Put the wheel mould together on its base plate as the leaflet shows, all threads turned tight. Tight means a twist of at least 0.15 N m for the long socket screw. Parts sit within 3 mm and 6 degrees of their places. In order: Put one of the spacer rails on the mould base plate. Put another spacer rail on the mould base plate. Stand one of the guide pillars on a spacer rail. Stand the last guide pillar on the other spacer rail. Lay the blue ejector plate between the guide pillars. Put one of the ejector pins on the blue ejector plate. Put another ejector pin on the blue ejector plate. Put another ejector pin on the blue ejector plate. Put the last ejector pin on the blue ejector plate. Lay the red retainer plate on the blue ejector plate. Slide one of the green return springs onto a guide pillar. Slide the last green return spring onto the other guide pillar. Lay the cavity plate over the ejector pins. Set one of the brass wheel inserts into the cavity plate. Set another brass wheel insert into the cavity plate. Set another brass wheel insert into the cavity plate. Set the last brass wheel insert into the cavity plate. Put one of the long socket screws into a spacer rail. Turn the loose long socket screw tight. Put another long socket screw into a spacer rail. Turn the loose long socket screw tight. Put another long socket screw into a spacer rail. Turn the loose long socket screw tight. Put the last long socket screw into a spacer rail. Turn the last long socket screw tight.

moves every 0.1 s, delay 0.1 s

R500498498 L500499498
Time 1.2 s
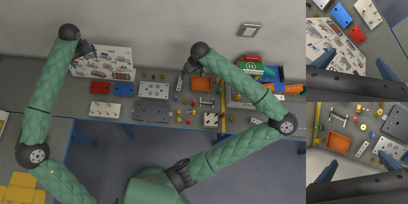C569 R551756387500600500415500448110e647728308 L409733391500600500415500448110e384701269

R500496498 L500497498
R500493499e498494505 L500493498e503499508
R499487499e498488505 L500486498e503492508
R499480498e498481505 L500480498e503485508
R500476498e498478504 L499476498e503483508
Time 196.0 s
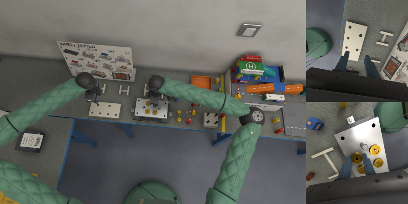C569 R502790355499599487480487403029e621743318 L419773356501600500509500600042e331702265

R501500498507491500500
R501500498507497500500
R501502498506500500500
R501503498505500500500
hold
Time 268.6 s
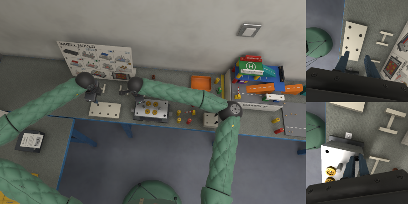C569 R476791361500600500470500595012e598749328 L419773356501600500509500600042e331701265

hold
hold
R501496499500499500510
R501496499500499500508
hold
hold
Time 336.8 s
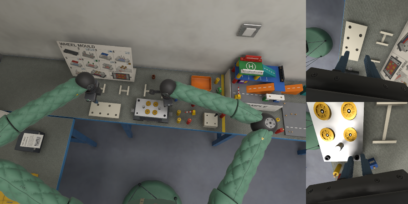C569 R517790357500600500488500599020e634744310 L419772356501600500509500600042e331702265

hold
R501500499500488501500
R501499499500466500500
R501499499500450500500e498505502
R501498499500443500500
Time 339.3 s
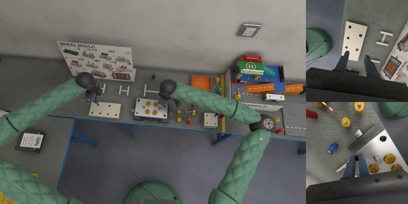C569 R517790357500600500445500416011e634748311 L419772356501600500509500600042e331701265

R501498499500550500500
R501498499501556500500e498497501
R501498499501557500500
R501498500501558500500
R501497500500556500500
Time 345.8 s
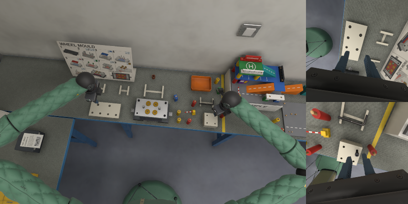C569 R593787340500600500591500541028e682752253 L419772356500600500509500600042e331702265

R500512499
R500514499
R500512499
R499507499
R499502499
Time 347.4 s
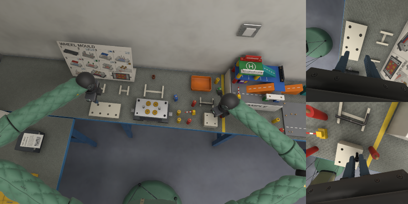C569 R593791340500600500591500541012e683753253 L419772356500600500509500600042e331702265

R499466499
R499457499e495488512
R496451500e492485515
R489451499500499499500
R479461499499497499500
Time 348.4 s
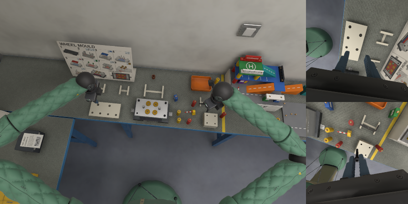C569 R572762340500600500585500552012e673744270 L419772356500600500509500600042e331702265

R445499499500490500500e469499542
R446498499500490501500e466498541
R445499499500490501500e463497541
R447499499500490500500
R446499499500490500500e462489536
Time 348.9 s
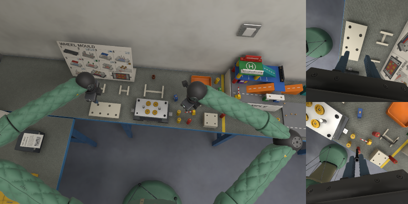C569 R543763340500600500575500566012e657742291 L419772356501600500509500600042e331702265

R447499499500490500500e462482532
R446498499501490501500e460484531
R446498499501490501500e457494532
R446499499500490501500e454499532
R448499499500490500500e453500530
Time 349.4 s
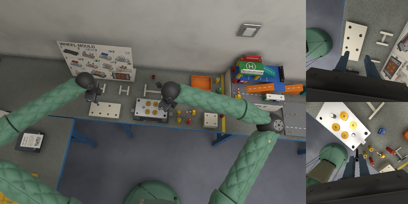C569 R515763340500600500561500579012e636734308 L419772356501600500509500600042e331701265

R449499499500490500500e454499527
R448498499500490501500
R449498499500491501500
R451499499501492500500
R458500499501493500500e458500516
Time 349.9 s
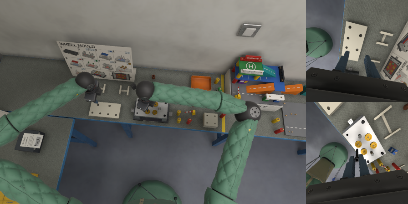C569 R487763340500600500547500588012e612733321 L419772356501600500509500600042e331701265

R467503499e468500511
R479505499500498501500
R489507499
R497506499
R501504499
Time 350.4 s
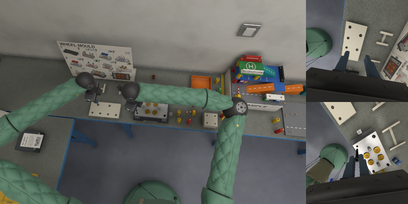C569 R474766341500600500542500591012e597732326 L419772356501600500509500600042e332701265

hold
hold
hold
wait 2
R503498499
hold
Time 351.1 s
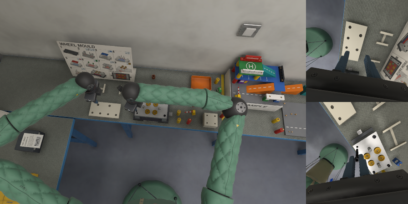C569 R474766341500600500542500591012e597733327 L419772356501600500509500600042e331702265

hold
hold
R500505499
R500511499
R501516499
R501518499499500501500
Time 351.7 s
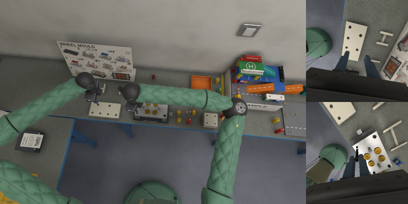C569 R474769341500600500542500591012e598735327 L419772356501600500509500600042e331702265

R501520499
R500520500
R500519500
R501520499e500512501
R501520499
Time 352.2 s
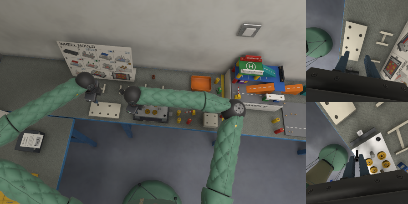C569 R474779341500600499542501591012e598742327 L419772356501600500509500600042e331702265

R501519499
R501517498
R501513499
R501509499
R501506499
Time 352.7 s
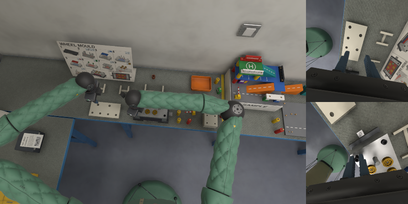C569 R474789341500600499542501591012e599747327 L419772356501600500509500600042e331701265

hold
hold
hold
R501501500501523500500
R501501500501546500500e498499501
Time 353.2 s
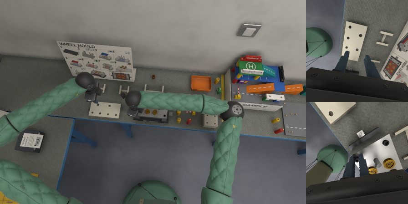C569 R474791341500600499544501590012e599748327 L419772356501600500509500600042e332701265

R501501500500557500500 Le503502506
R501501499500558500500e499498500
R501501499500559499500
R501499499500558499500
R501499499500559500500
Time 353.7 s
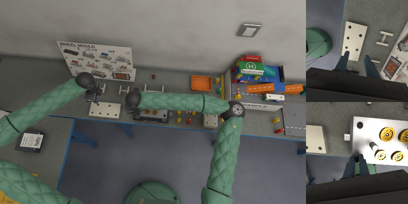C569 R474791341500600499599500510012e599746327 L419773356501600500509500600042e332703265

R501499499500559500500e497499501
R500499499500559500500
R500499500500559500500e496496501
R500499500500558500500
R500499500500557500500
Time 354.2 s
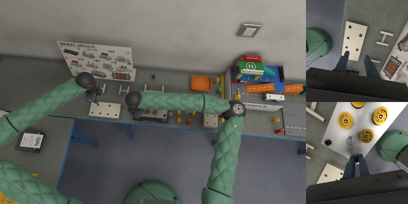C569 R475791341500600499558500418012e600744327 L419772356501600500509500600042e331701265

R500499500500557500500e497499501
R500499500501559500500
R500499500501558500500e499495500
R500499500500558500500
R500499500500558500500
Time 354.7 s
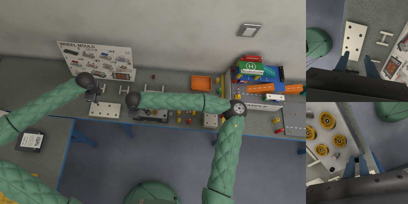C569 R475792341500600500459500409012e600741327 L419773356501600500509500600042e331701265

R500499500501558500500e497498501
R500499501501558501500
R500499501501558501500e498495500
R500499501501559500500
R500499501501558500500
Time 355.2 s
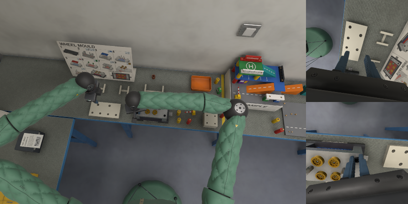C569 R474792340500600500401500489012e600738327 L419772356501600500509500600042e331701265

R500499501501558500500e499495500
R501499501501557500500
R501499501501558500500
R501499501500555500500e499496500
R501499500500535500500
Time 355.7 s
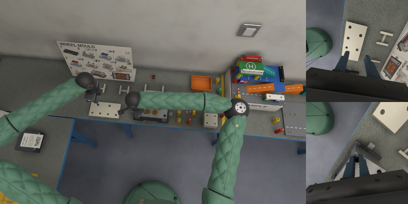C569 R474792341500600500440500580012e599734326 L419772356501600500509500600042e331702265

hold
hold
hold
R501499500501500500510
R501499500501500500508
hold
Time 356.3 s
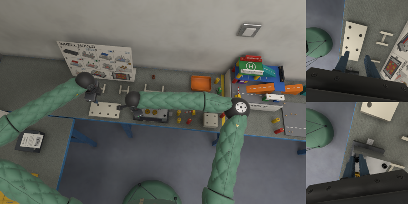C569 R474792341500600500459500591012e599733326 L419772356501600500509500600042e331702265

R501499500
R501499499500487500500
R501499499500465500500
R501499499500449500500
R501499499500443500500e498509502
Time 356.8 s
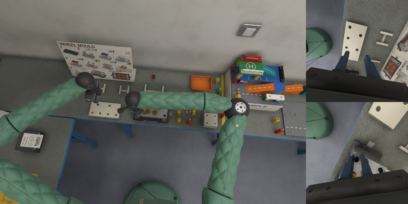C569 R474792341500600500433500574020e600734326 L419772356501600500509500600042e331702265

R501498499500442500500
R501498498500442500500
R501499498500441500500e497511502
R501498499500443500500
R501498499500443500500
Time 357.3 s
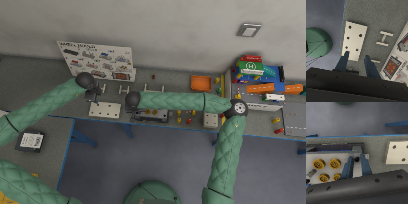C569 R474791341500600500402500480020e600737326 L419772356501600500509500600042e331701265

R501499499500442500500e496510502
R501499499500442500500
R501498499500442500500e498506501
R501498499500442500500
R501497499500443500500
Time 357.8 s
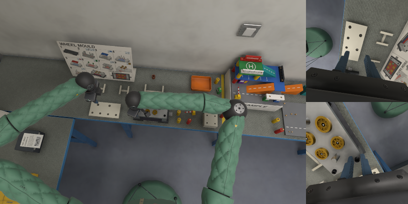C569 R475791341500600500467500406020e600740327 L419773356501600500509500600042e331702265

R500497499500442500500e496506502
R501499499500442500500
R501499499501442500500
R501500499500442500500e498508501
R501498499500443500500
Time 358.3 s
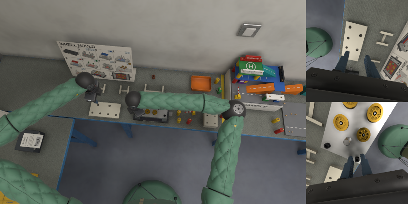C569 R475791341500600500565500424020e599743327 L419772356501600500509500600042e331701265

R501497499500443500500
R501497499500442500500e496508502
R501498499500442500500
R501498498500442500500e498504501
R501501498500444500500
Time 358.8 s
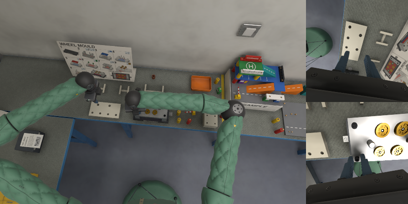C569 R475791341500600500599500516020e599745327 L419772356501600500509500600042e331700265

R500498500500443500500
R500498499500442500500e498505501
R501498498500454501500
R501497499500477501500
R501498499500494500500
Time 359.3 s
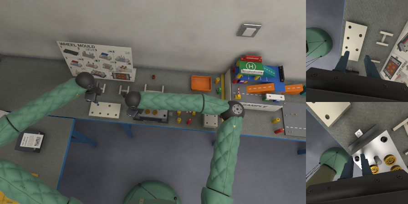C569 R474791341500600500548500588020e599746327 L419772356501600500509500600042e331702265

hold
R501499499
R501499499500500500480
hold
hold
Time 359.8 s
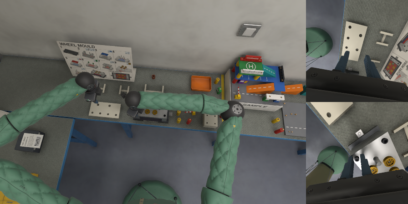C569 R475791341500600500546500589012e599746327 L419772356501600500509500600042e331702265

hold
R501498499500513500500
R501498499500535501500
R501498499500551501500e500499500
R501498499500556500500
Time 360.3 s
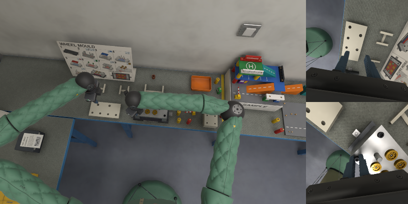C569 R474791341500600500572500569012e599747327 L419772356501600500509500600042e331702265

R501498499500557499500
R501497499500558500500
R501497499501559500500e497499501
R501497499501557500500e496496501
R501497499500557500500
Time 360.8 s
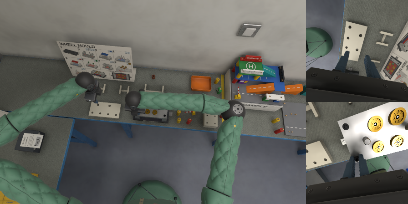C569 R474791341500600500596500473012e599745327 L419772356501600500509500600042e331701265

R501497499500557500500e499497500
R501497499500559500500
R501497499500558500500
R501497499500558500500e497497501
R501497499500558500500
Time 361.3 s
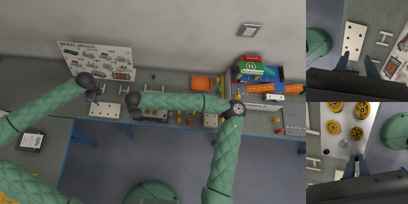C569 R474791341500600500527500404012e600742327 L419772356501600500509500600042e331702265

R501497499500558500500
R501497499500558500500e499496500
R501497499500558500500
R501497499501558500500
R501497499501558500500
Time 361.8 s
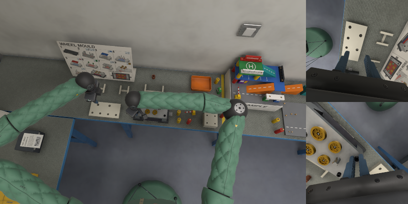C569 R474791341500600500430500429012e600739327 L419772356501600500509500600042e331702265

R501497499500557500500e499494500
R501497499500559500500
R501497499500558500500
R501496499500558500500
R501496499501558501500e499495500
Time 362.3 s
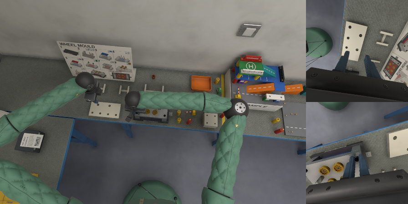C569 R474791341500600500403500524012e600736326 L419772356501600500509500600042e331702265

R501496499501557500500e498492500
R501496499500559500500e498493500
R501496499500546500500e498495500
R501496499501523500500e496499501
hold
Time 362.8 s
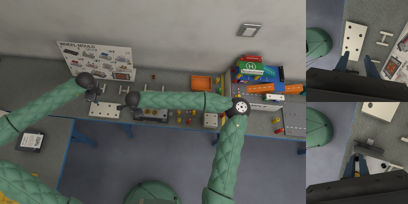C569 R474791341500600500460500592012e600731326 L419773356501600500509500600042e331701265

hold
hold
R501496499500500500510
R501496499500500500508
hold
R501497499
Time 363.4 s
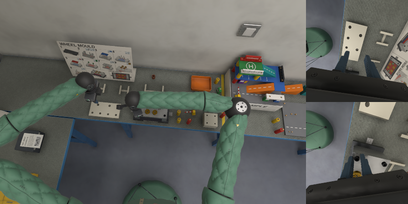C569 R474790341500600500462500592022e600731326 L419772356501600500509500600042e331701265

R501500499500487500500
R501500499500465500500
R501499499500449500500e498511502
R501499499500443500500
R501498499500442500500
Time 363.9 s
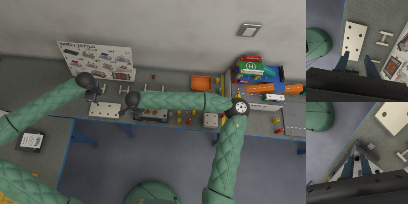C569 R475790341500600501421500561020e600733326 L419773356501600500509500600042e331701265

R501499499499442500500e498510502
R501499499500443500500
R500499499500442500500
R501499499500442500500e498511502
R501498499500442500500
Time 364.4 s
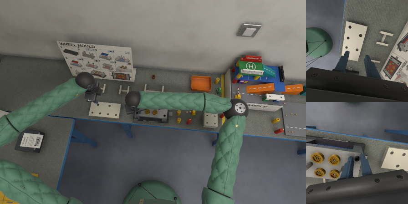C569 R474791341500600500407500462020e600737326 L419772356501600500509500600042e331702265

R501498499500442500500
R501499499500441500500e496510502
R501499499500443500500
R501498499500442500500e497505501
R500499499500442500500
